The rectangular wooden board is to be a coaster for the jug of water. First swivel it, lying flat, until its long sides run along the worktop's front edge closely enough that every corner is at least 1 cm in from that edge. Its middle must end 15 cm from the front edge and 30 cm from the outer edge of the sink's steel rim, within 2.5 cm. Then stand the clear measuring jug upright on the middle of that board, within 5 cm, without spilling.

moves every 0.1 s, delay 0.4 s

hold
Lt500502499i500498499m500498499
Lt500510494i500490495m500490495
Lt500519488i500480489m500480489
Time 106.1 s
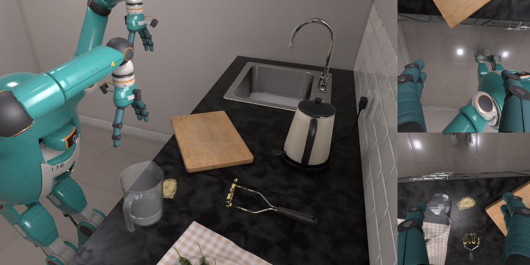C533 R450625444500600499536501593126t500425646i512574647m488574647e404578387 L444598533499600500465500406126t500575645i512426647m488426647e398566585

Lt500523483i500476484m500476484
Lt500518485i500481486m500481486
hold
Lt500504496i500495496m500495496
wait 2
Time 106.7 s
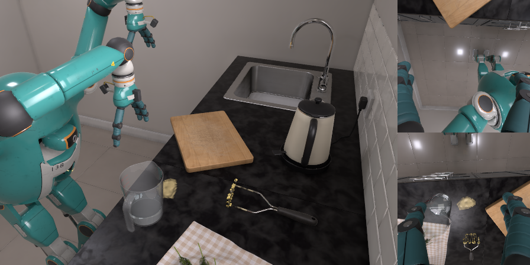C533 R450625444500600499536501593126t500425646i512574647m488574647e404578387 L444598533499600500465500406126t500598630i512403632m488403632e398566585

hold
L502501502499499500500
L505502506498496500500
L509503510496494500500
L512504513494493500500
L515507515493491500500
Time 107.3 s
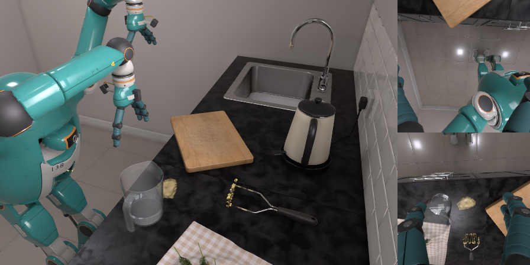C533 R450625444500600499536501593126t500425646i512574647m488574647e404578387 L445598533499600500465500406126t500602626i512398629m488398629e398566585

L518510517493489500500
L520514517493488501500
L523517515492488502500e515525515
L526521512492488503500e521529514
L528525507493488505500e525529510
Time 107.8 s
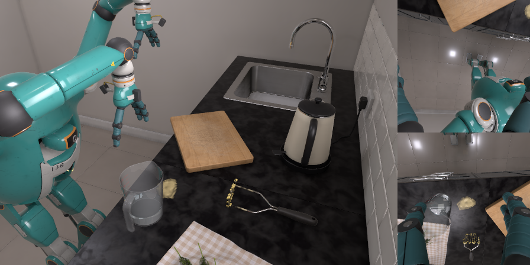C533 R450625444500600499536501593126t500425646i512574647m488574647e404578387 L451601539500599490478490403126t500602626i512398629m488398629e401572591

L528528501495488506500e528529506
L529530495496489506500e531528502
L529531488498491506500e533526496
L528530481500493506500e535522490
L526530475502494505500e535518486
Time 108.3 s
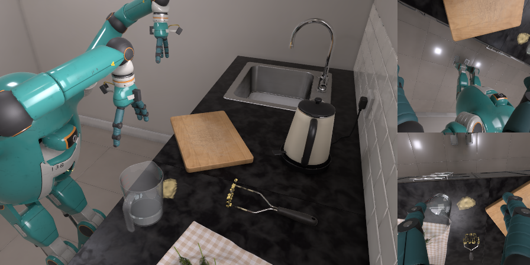C533 R450625444500600499536501593126t500425646i512574647m488574647e404578387 L466613545497597474505474403126t500602626i512398629m488398629e413590599

L524525469503495503500e534512481
L521523468505495503500e532508478
L519519467507496501500e531502474
L516516467508496500500e527497473
L513513469509497499500e524495472
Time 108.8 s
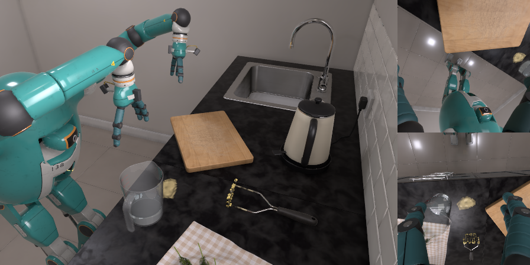C533 R450625444500600499536501593126t500425646i512574647m488574647e403578387 L480628536491596473520475405126t500602626i512398629m488398629e429600595

L511509472509498497500e520493473
L510506475508498496500e515491476
L508504479507498495500e512492479
L506502483507498496500e509493482
L505501487506498496500e507492484
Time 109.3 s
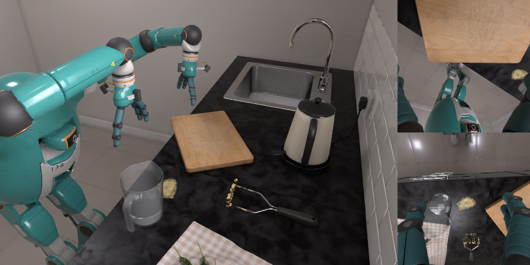C533 R450625444500600499536501593126t500425646i512574647m488574647e404579387 L489638517492599489527492404126t500602626i512398629m488398629e447600578

L504500490504499497500e503493490
L502500494502500498500
hold
hold
hold
